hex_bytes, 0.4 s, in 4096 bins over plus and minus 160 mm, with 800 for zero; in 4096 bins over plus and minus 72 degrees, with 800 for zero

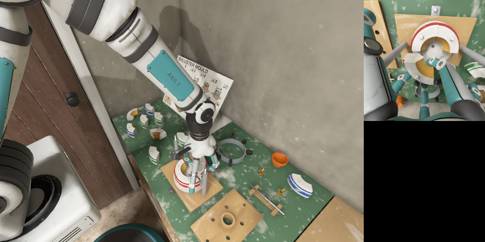R 38 538 377, 3 100 -1, 31 0 95, 158, tips 0 -119 127, 19 -7 150, 69 95 129, -19 28 146, -32 -11 147. Base. Camera 645, -4 66 75, 100 6 0

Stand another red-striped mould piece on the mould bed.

80780D91680D7FF812000800800800800800800800800800800800800800800800800800800
